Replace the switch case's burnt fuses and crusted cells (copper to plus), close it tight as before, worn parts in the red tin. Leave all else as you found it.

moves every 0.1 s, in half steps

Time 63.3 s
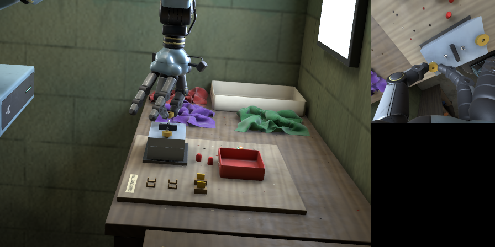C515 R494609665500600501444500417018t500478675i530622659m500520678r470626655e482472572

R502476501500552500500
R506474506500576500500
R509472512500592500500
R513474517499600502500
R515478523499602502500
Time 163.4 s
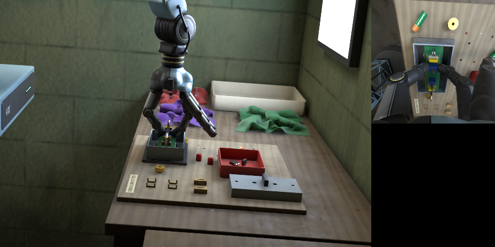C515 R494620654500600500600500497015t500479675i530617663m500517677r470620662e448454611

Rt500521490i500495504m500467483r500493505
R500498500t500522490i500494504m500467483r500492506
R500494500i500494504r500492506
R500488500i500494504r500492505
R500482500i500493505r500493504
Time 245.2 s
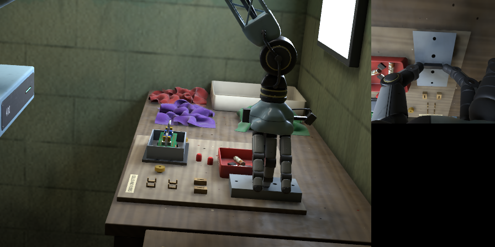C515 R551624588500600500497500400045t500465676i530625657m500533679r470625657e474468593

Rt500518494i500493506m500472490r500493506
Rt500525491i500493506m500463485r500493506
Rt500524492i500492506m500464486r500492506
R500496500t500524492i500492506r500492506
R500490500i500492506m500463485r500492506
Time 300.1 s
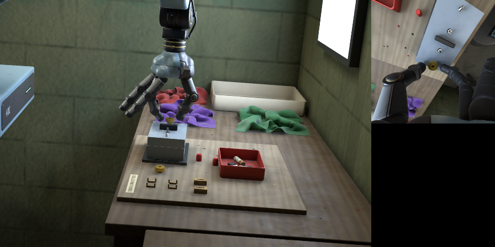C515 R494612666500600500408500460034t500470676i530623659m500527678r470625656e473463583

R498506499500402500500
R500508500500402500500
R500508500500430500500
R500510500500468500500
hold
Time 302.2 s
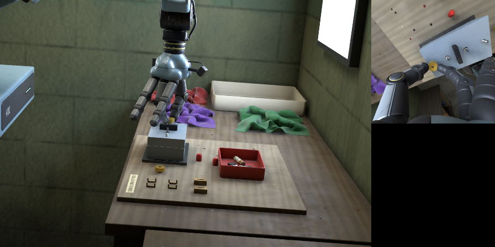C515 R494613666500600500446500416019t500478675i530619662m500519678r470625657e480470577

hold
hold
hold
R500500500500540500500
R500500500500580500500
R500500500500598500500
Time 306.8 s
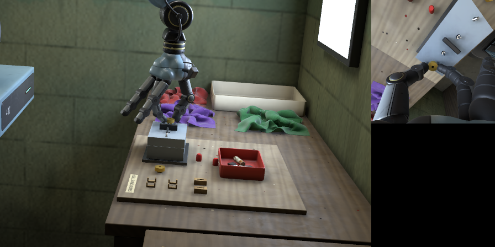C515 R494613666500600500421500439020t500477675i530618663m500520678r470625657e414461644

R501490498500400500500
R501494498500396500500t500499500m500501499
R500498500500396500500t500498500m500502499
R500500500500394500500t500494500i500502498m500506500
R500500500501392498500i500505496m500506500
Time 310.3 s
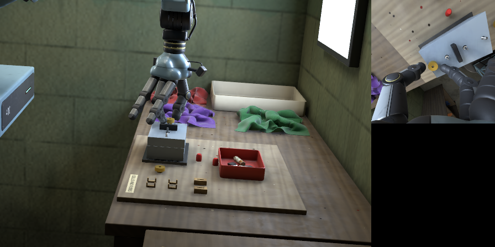C515 R494613665500600500444500417035t500470675i530625657m500528678r470624658e479469578

hold
R498502499
Rm500500501
hold
Rm500501501
R500504500
R500506500
Rm500502501
hold
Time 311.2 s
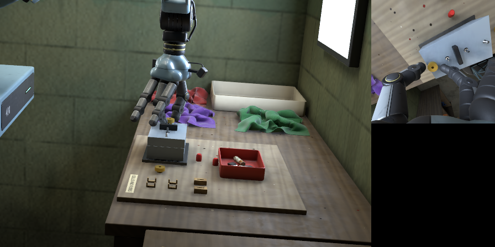C515 R494614665500600500446499416034t500470675i530625657m500527678r470624658e480470578

hold
R500498500t500502501m500499501
R500494500t500505500m500495500
Rt500508500m500492500
R500498500t500505500m500495500
Rt500505500m500495500
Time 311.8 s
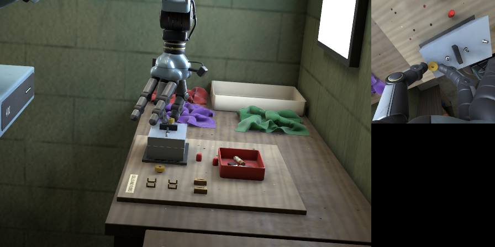C515 R494613666500600500446500416023t500475676i530625657m500522678r470624658e480470578

Rt500502499m500497499r500501499
R501500498t500506498i500496503m500489496r500498501
Rt500511496i500493506m500482493r500495504
Rt500513495i500493506m500480492r500492506
Rt500514495i500492506m500480492r500493505
Ri500506495r500503498
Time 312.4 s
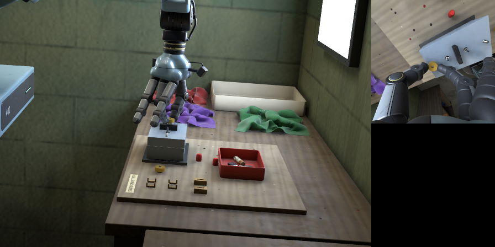C515 R494613666500600500446500416020t500477675i530617664m500519678r470610669e480470577

Ri500507495r500503498
Ri500507494r500503498
Ri500504496r500503498
Ri500504497r500503498
hold
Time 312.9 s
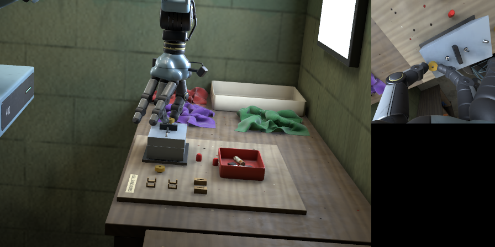C515 R494613666500600500446500416020t500477675i530624657m500520678r470613667e480470577

hold
hold
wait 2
R501500498500540500500
R501502498500580500500
R500500500500600500500
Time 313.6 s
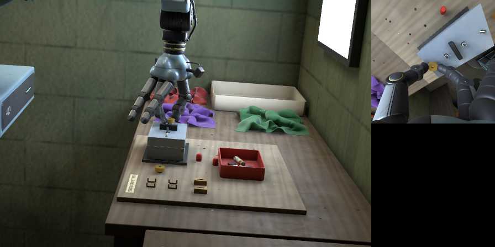C515 R494613666500600500426500433019t500477675i530626655m500519677r470615665e477467580

R501500498500600500500
R501500498500600500500
R501500498500602500500
R501500498499604502500
R499500497499604502500
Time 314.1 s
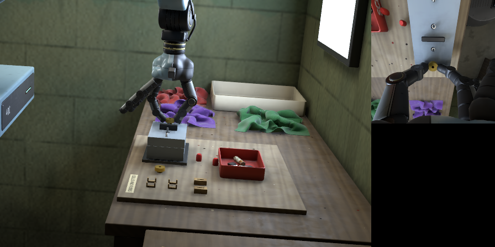C515 R494613666500600500402500517019t500477675i530626655m500519677r470615665e467460590

R499502497500604500500
R499500497500606500500
R499500497500608500500
R499500497499608502500
R496500499499608502500
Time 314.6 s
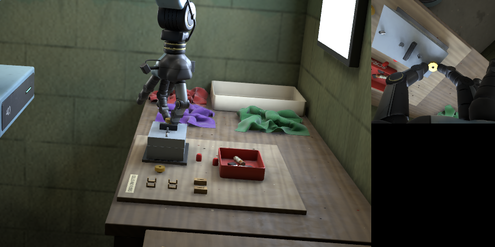C515 R495613666500600500457500590019t500477675i530626655m500519677r470615665e458456599

R496502499502608501500
R496500499500608500500
R498500499500608500500
R500500500500608500500
R498500499502608501500
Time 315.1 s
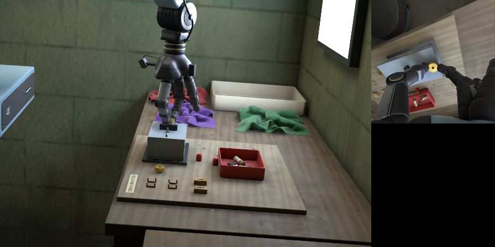C515 R494613665500600500551500586019t500478675i530626655m500519677r470615665e448453609

R498500499502608501500
R498500499500608500500
R498500499499608502500
R497500501499608502500
R498500499500608500500
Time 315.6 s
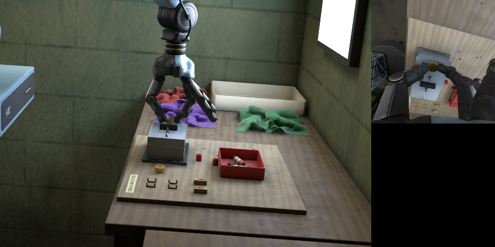C515 R494613665499600500600501506018t500478675i530626655m500520678r470615665e440453618

R498500499500608500500
R497502501500608500500
R498502499500606500500
R497500501500606500500
R497500501500608500500
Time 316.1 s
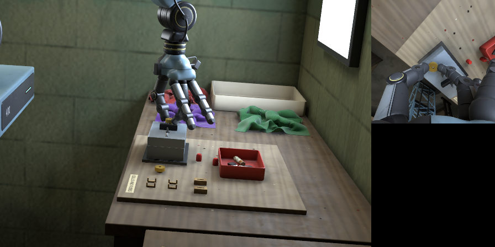C515 R494613665500600500568500427018t500478675i530626655m500520678r470615665e430455627

R497502501500608500500
R497502501500608500500
R497502501499606502500
R497502501499604502500e460522545
R499502502500604500500
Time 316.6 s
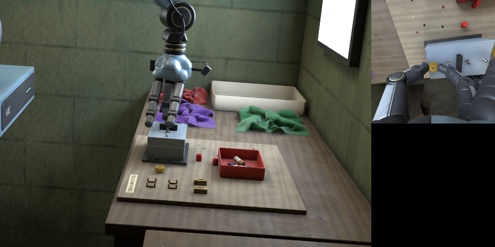C515 R494613665500600500469500405018t500478675i530626655m500520678r470615665e421459638

R499502502500604500500
R500502500500602500500
R500502500500574500500
R500500500500534500500
hold
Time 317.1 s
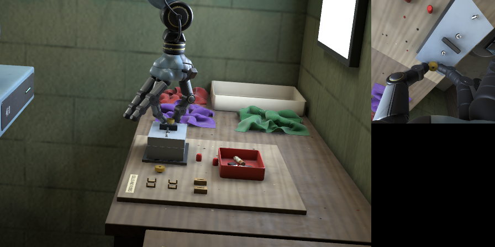C515 R494613666500600500415500448018t500478675i530626655m500520678r470615665e413463646

R500502500
Rt500511496m500482493r500503498
Rt500505498m500492497r500501499
Rt500499500m500500501r500499501
Rm500501500
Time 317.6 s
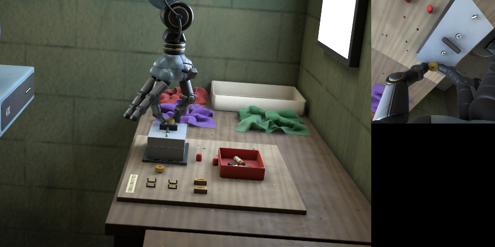C515 R494613666500600500415500448021t500477675i530626655m500521678r470615666e413463646

Rt500499500
Rt500499500
Rt500498500m500501500
Rt500494500m500506500r500502498
Rt500492500i500499501m500508500r500506495
Rt500495500m500508500r500507494
Rm500506500r500507494
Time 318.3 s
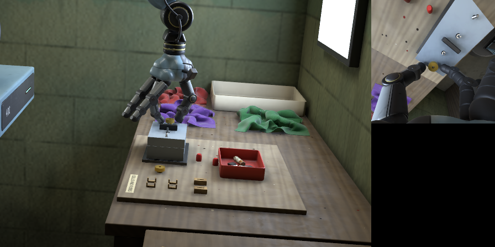C515 R494613666500600500415500448036t500470675i530626656m500528677r470620661e413463646

R501496498i500499501m500504501
R501494498m500503501r500503497
R500486500m500500501
R498480499m500497500
R498472482500482500500
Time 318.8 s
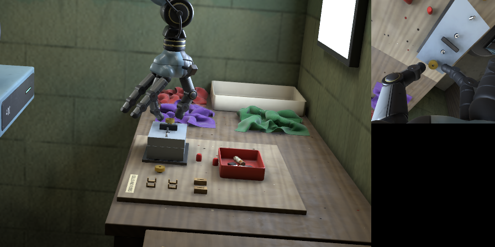C515 R494610665500600500415500447037t500470675i530625657m500530678r470624657e412462645

R497466461500456500500
R496470435500434500500
R494478417500420500500
R494488406500416500500
R492494404500414500500
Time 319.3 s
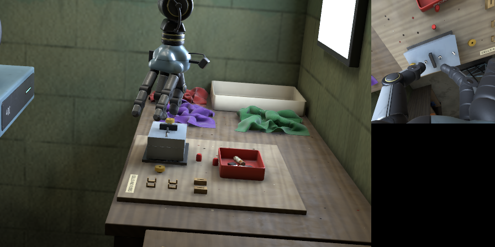C515 R493605646500600501464501407036t500470675i530625657m500529678r470624657e417450628

R492498404498414499500
R492504406498416499500
R493510408498418499500
R494518411498420499500
R494530423498424499500
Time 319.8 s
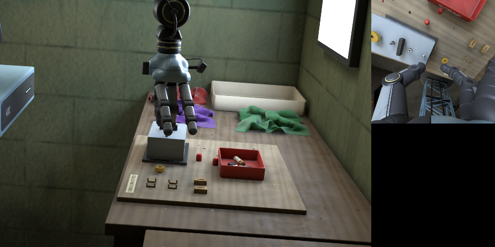C515 R491607623501600500538500407036t500470675i530625657m500529678r470624657e426442608

R495542437500428500500
R496550445499432502500
R498554459497436501500
R499556474498442499500
R498542489500460500500
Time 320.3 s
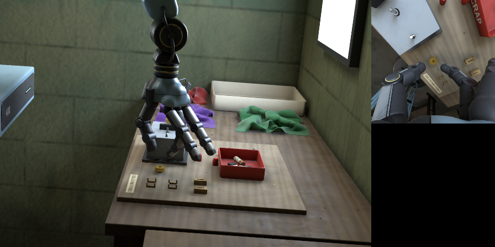C515 R490621612500600500582500443036t500470675i530625657m500529678r470624657e441446601

R499524496500478500500
R499508497
R500504500501498498500
hold
hold
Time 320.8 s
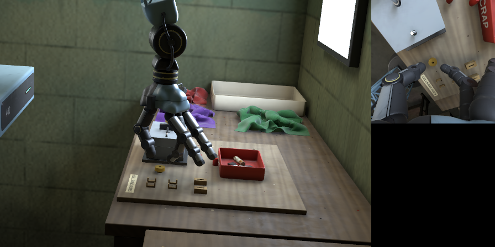C515 R490623611500600500586500448036t500470675i530625657m500529678r470624657e445447600

hold
hold
hold
R498524499
R498546499
R501544498
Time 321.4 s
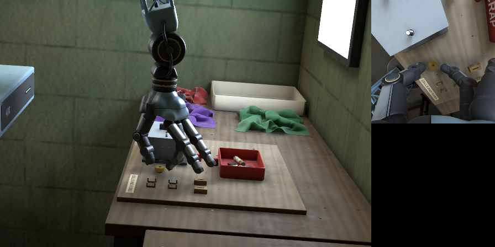C515 R490629611500600500586500448036t500470675i530625657m500529678r470624657e449450601

R501522498
R498508499
hold
R500504500t500500501
hold
hold
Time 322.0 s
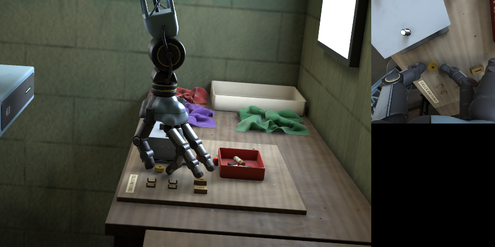C515 R490630611500600500585500448036t500470676i530625657m500529678r470624657e451452601

R500500500t500502500m500496500
R500496500t500505500m500493500
Rt500509500m500490500
R500500500t500506500m500495500
Rt500505500m500495500
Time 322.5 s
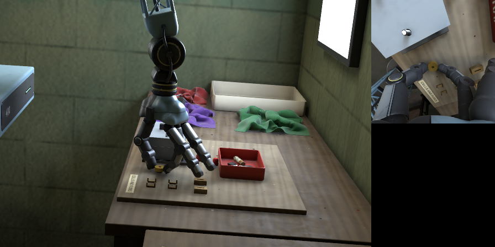C515 R490630611500600500585500448022t500476676i530625657m500521678r470624657e451452601

Rt500502499i500499501m500495498r500500501
Rt500506497i500496503m500487495r500495504
Rt500511496i500492506m500480492r500493506
Rt500512495i500503497m500480492r500503498
Ri500505495r500504496
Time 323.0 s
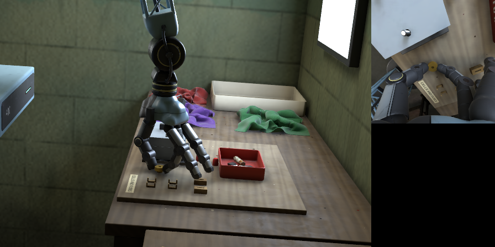C515 R490630611500600500585500448019t500477675i530620661m500519677r470621660e451452601

Rt500512496i500505496r500506495
Ri500502498
Ri500501500
Ri500501499
hold
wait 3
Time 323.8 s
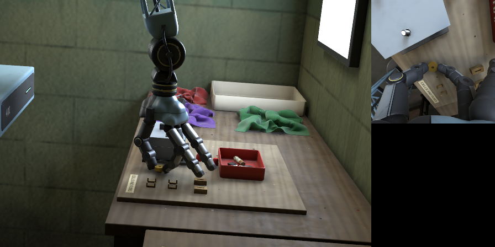C515 R490630611500600500585500448019t500477675i530626655m500519677r470627655e451452601

R500494500
R500490500
R500484500
R500482500500496500500
R500478500500472500500
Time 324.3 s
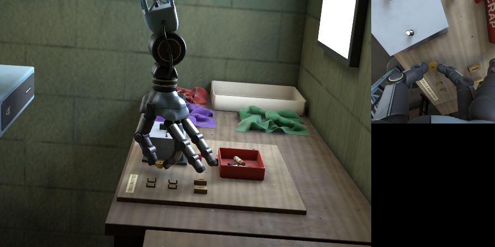C515 R490627612500600500587500450019t500477675i530626655m500519677r470627655e449450601

R498476499500442500500
R500470500500412500500
R500464500498390499500
R502460501498380499500
R499460502499378502500
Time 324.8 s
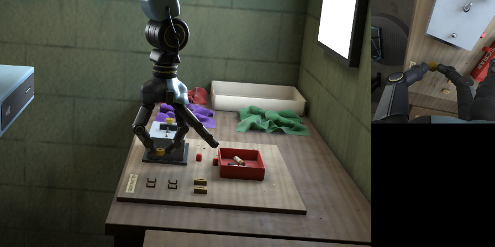C515 R490618612501600500593500537019t500477675i530626655m500519677r470627655e446445590

R503462503500384500500
R501464504500388500500
R500464506500392500500
R502466507500394500500
R502468507500396500500
